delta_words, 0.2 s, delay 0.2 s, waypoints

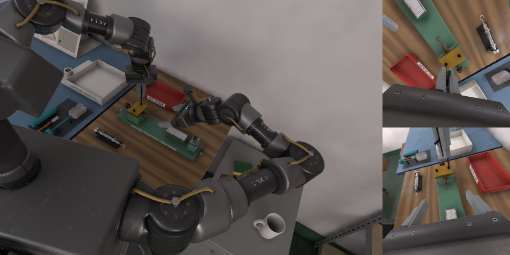R 18 663 595, -67 64 37, 48 0 88, 92. L -98 643 682, 0 100 -1, -98 0 -22, 5. Base. Camera 790, 12 76 63, 99 -16 0

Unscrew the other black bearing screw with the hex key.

R right 0 L left 6 down 1 away 1 cw 57 close 4 B500500501
